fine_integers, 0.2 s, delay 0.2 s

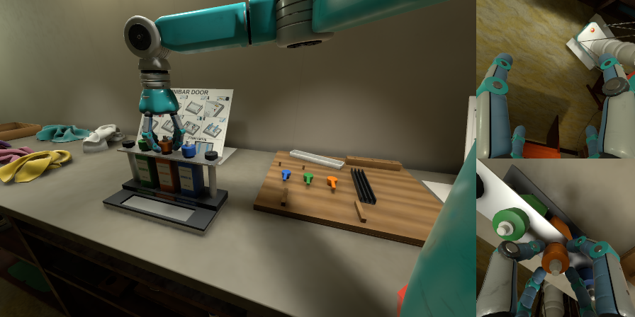R 566 -251 959, 0 0 -100, -92 -38 0, 40, tips 0 -27 123, 27 0 123, 0 27 123, -27 0 123. L 347 300 1219, 0 0 -100, 0 -100 0, 126, tips 0 73 123, 73 0 123, 0 -73 123, -73 0 123. Base. Head -46 23. Camera 141 -66 1105, 64 -66 -39, -72 -70 0
56599,-25123,95926,-26109,17402,-16,4032,0,-2692,12321,2723,0,12300,0,2680,12303,-2679,0,12314,34689,29981,121877,31409,-18,-49,12610,0,7272,12312,7280,0,12308,0,-7280,12308,-7279,0,12309,0,0,0,-7968,4038

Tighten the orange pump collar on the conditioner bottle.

56643,-25136,95921,-25944,17656,-6,3053,0,-2192,12321,2223,0,12300,0,2180,12303,-2179,0,12314,34686,29984,121874,31408,-17,-49,12610,0,7274,12311,7281,0,12308,0,-7280,12308,-7279,0,12308,2,-3,0,-7938,4031
